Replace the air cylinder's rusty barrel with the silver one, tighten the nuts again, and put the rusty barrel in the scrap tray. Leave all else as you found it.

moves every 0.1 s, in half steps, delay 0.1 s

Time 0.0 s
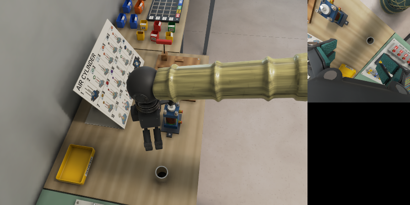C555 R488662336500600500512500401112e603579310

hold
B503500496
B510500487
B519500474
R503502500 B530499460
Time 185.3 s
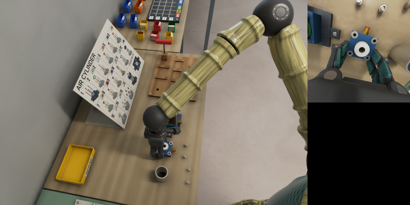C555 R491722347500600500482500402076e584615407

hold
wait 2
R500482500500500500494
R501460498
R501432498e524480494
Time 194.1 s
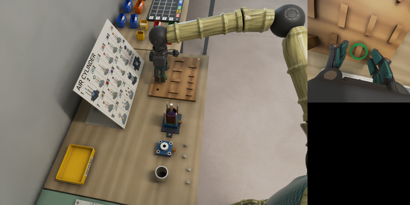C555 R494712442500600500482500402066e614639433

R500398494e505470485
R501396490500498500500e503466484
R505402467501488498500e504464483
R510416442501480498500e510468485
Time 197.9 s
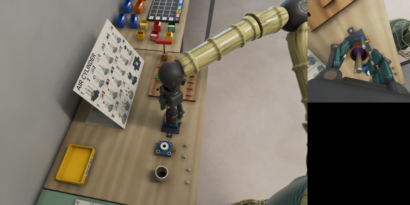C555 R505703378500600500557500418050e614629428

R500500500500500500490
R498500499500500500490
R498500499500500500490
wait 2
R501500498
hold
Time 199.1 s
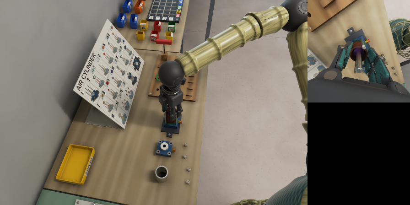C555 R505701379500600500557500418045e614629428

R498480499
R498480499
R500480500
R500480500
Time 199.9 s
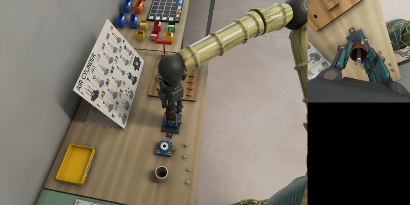C555 R505695379500600500557500418045e615626426

hold
R500500497
hold
hold
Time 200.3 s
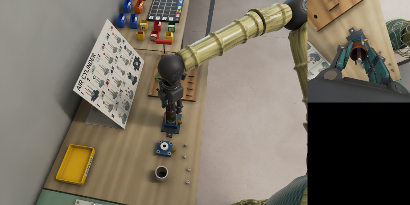C555 R505695378500600500557500418045e615627427

hold
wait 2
R500482497
R500462497
R500444497
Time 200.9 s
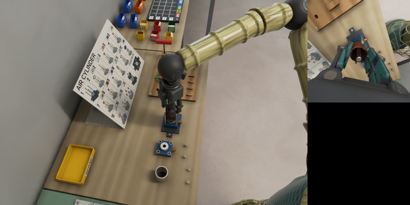C555 R505691378500600500557500418045e615625426

R500432500e506482490
R500424500e506480490
R500426500500502500500e506478487
R508430497500510500500e511474483
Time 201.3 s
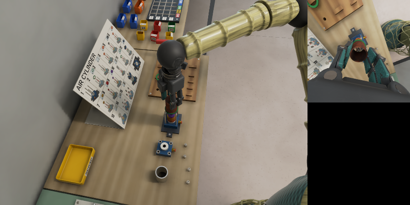C555 R505676378500600500556500417045e617621423

R521440494501524498500e521474484
R541462493501548498500e540474487
R557488488500568500500e557478491
R567500486500578500500e565480492
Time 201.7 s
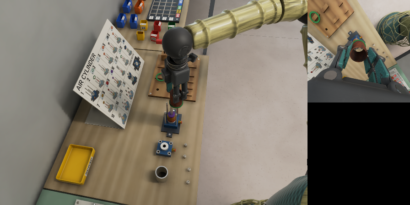C555 R513668377500600500526500403045e625616421

R564510486500576500500e562484492
R545544491501556498500e541498501
R526580494500534497500e517516511
R510602498498516499500e499526517
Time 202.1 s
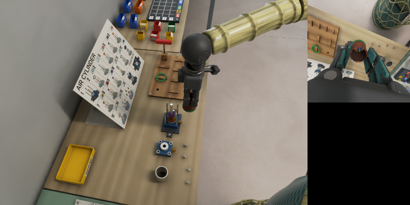C555 R523677375500600501484501401045e634615421

R503604500e489528519
R501598498e484526518
R501586498e483526517
R500566500
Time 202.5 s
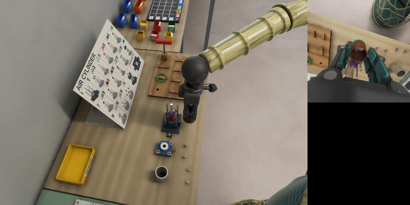C555 R524699375500600500482500402045e631621425

R500546500
R500532497
R500526497
R497518500
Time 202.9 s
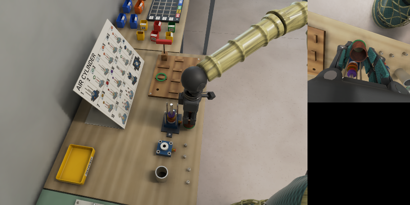C555 R524707375500600500482500402045e629623426

R494510500
R492504501
R492500501
hold
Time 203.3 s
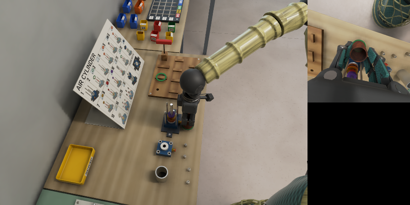C555 R522709375500600500482500402045e628623426

hold
hold
R498494499
R498492499
R498490499
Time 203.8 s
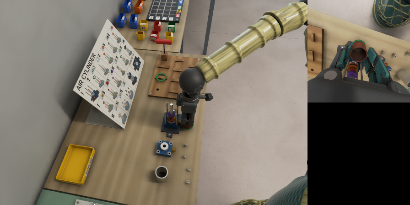C555 R522708375500600500482500402045e628623426

R500490500e503504503
R500488500
R500490500
R498490499
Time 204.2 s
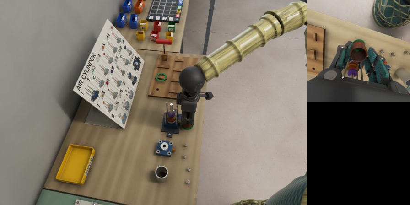C555 R522706375500600500482500402045e628623426

R498490499
hold
hold
R500498497
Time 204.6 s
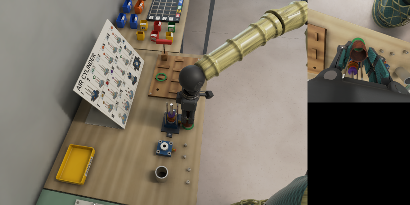C555 R522705375500600500482500402045e628622426

hold
R501496498
R500480500
R500460500
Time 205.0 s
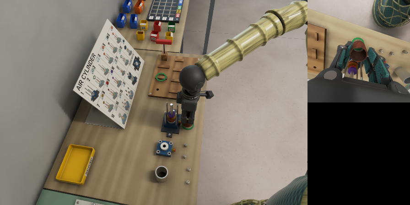C555 R522703375500600500482500402045e629622425

R498438499e512484489
R500424500e513482488
R500416500e515480486
R500416497e511478483
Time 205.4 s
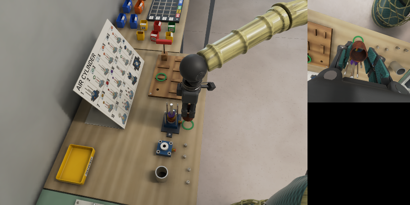C555 R522688375500600500482500402045e632618423

R498416499e509476484
R493420496e501474483
R470442482e471470475
R439466466e438466468
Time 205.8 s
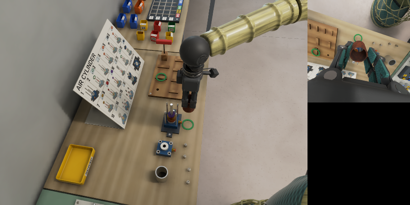C555 R520672374500600500482500402045e631612419

R413486454e412466462
R401496450e399470458
R399500445e396476456
R396500446e397482454
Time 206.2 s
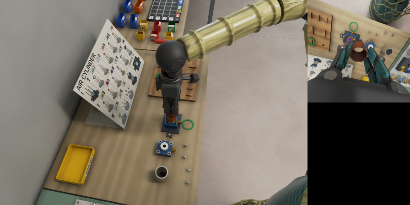C555 R500670363501600500482500402045e610606410

R396502446e397488451
R398502447e400492451
R399500445e401496447
R402506448e407504449
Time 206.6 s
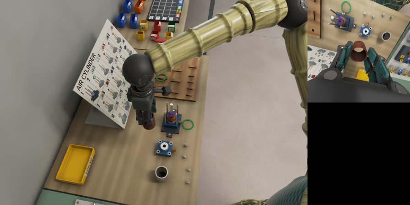C555 R478670352501600500482500402045e588603398

R426538460e425514465
R454574477e447522489
R481598492e465530507
R496610499e476532516
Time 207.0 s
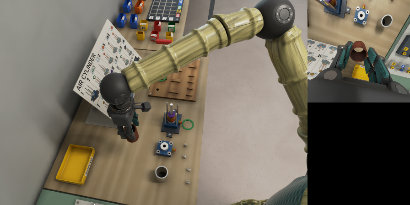C555 R467683346500600500482500402045e575608394

R500614500e477534517
R500606500e476532516
R502586501e480528512
R503560500e486520507
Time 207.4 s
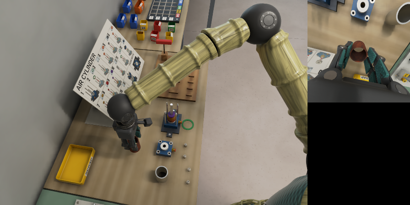C555 R466706346500600500482500402045e570614397

R503536500e490514505
R500520500
R500510500
hold
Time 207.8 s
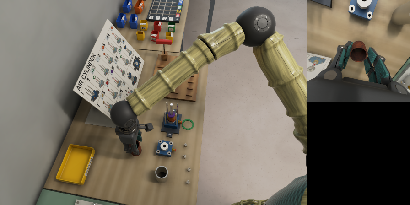C555 R466712346500600500482500402045e569616398

hold
R500500500500500500521
hold
hold
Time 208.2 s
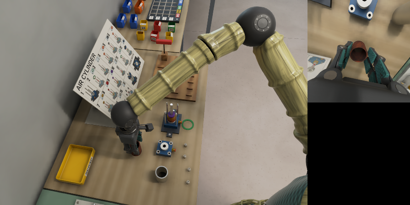C555 R467712346500600500482500402061e569616398

hold
hold
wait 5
R500482500500500500496
R500458500
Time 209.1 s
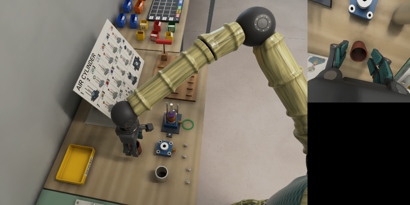C555 R466710346500600500482500402063e569616398

R500428500e516478493
R503408500e522474493
R510400506e532470493
R524400512e543470500
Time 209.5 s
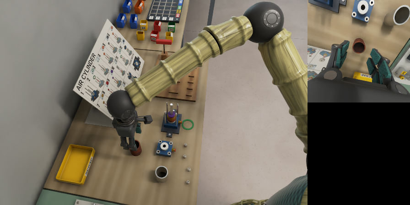C555 R467692346499600500482500402062e575610396

R553430527e563476519
R583464542e582486539
R598488552e595496549
R599496553e599502550
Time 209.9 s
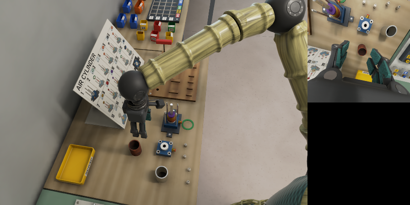C555 R483682355499600500482500402062e592607403

R601502552e600508549
R601502552e602514547
R602502553e601520545
R602504553e603524543
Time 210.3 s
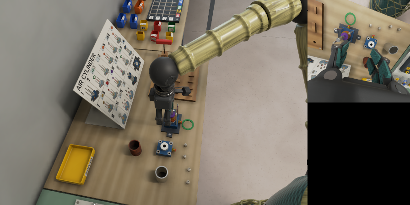C555 R504682366499600500482500402062e614609414

R597510549e600530540
R589526544e587536537
R556564530e546538532
R522596511e502534523
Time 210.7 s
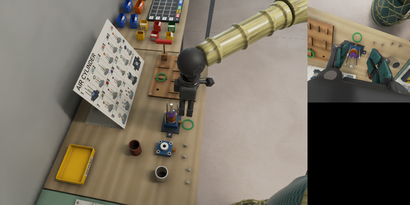C555 R522688375498600500482500402062e632617422

R503610500e477530517
R500600497e474526515
R501576498e478520513
R501552498e485514508
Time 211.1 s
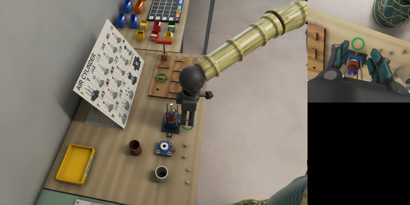C555 R522709375500600500482500402062e627622426

R498524499e492508503
hold
R500498500
hold
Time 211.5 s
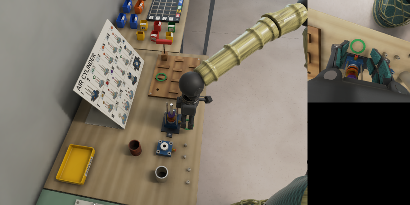C555 R522713375500600500482500402062e627623426

hold
hold
R502512501500492500500
R505524504500486500500
R503532505500488500500
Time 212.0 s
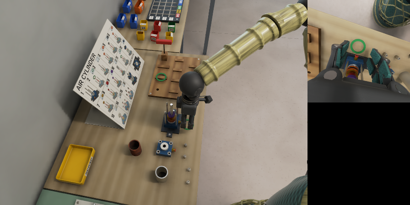C555 R522714376500600500486500401062e627625427

R503534503500492500500
R502532501e491514508
R500528500e491514508
R500520500
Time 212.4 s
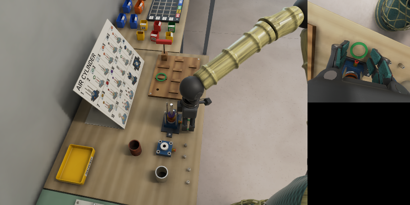C555 R523721376500600500491500400062e625628429

R500514500
R500506497
hold
hold
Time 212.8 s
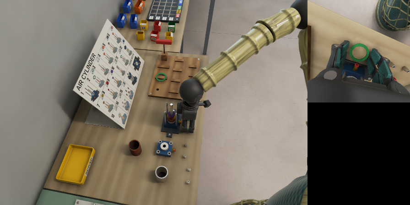C555 R523724376500600500491500400062e624628429

hold
R500500500500500500485
hold
hold
hold
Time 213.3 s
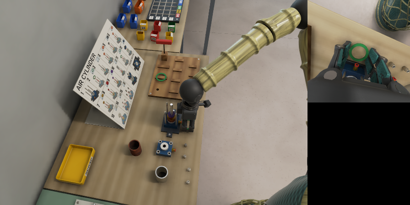C555 R523724376500600500491500400052e624628429

hold
R500502500500500500494
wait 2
R504496498
R507488498
R510470498
R507454498
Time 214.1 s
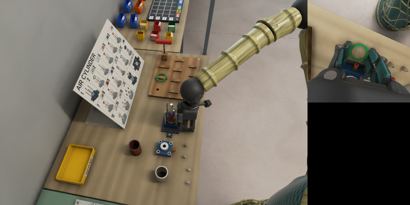C555 R524722376500600500491500400052e627627428

R501432498e521484491
R501414498e522484490
R500404500e523476485
R498402499e518472482
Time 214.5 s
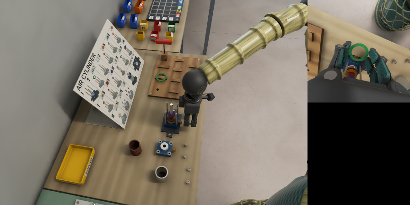C555 R525706376499600500491500400052e632623426

R497400497e517470480
R493406499501494498500e508474481
R471428504500470500500e481484489
R444456507500444500500e451496495
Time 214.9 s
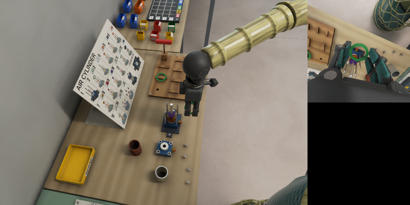C555 R523686376499600500495500400052e633618423

R426482510498428499500e431508501
R423498507500424500500e425518504
R438516505502438501500e439520506
R459532505502458501500
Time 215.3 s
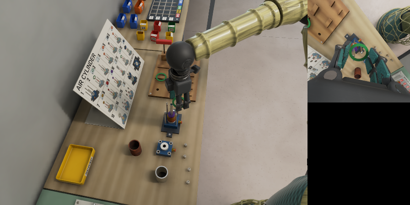C555 R508682378500600500545500411052e619620423

R479540503500478503500
R494538500
R501524498500500500500
hold
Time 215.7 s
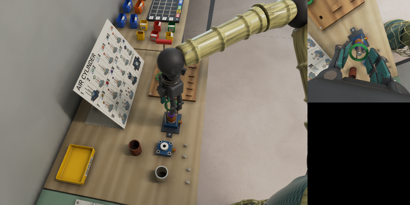C555 R505690379500600500557500418052e616623425

R498500499
hold
hold
R500508497
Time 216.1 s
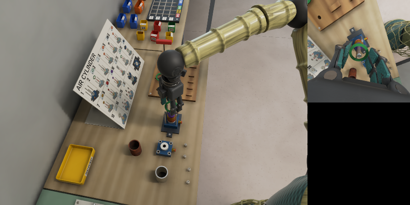C555 R505690378500600500557500418052e616623424

R500518497
R498528499
R500532500e495516509
R500536500e494518510
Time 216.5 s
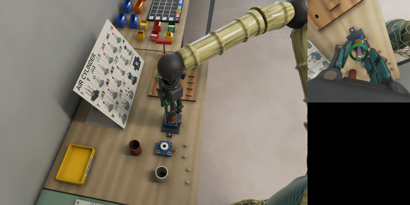C555 R505695378500600500557500418052e615625425

R500538500e495514509
R500530497e496510505
R501522498
R500516500
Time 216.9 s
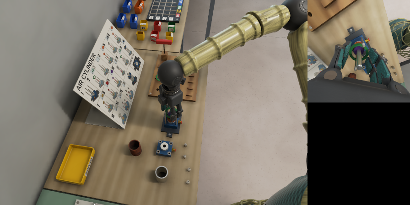C555 R505702378500600500557500418052e614627427

R500514500
R498510499
hold
hold
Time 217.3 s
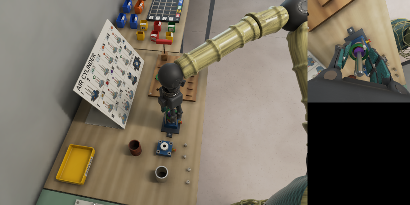C555 R505704378500600500557500418052e613628427

R501498498
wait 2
R500508500
R500516500
R500520500
R498518499
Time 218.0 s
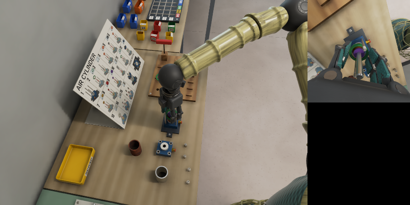C555 R505707378500600500557500418052e613629427

R500512497
hold
R500500500
hold
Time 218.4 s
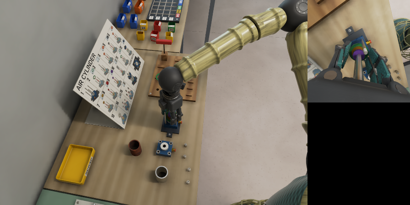C555 R505709378500600500557500418052e612629427

R500500500
R500502500
R500506500
R500508500
R500508497
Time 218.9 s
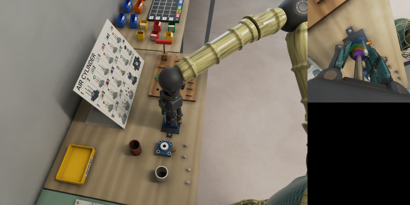C555 R505710378500600500557500418052e612629427

hold
R500500500
hold
hold
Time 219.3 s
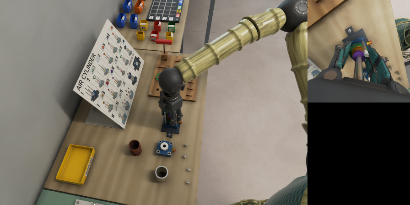C555 R505710378500600500557500418052e612629427

R500500497500500500512
hold
hold
hold
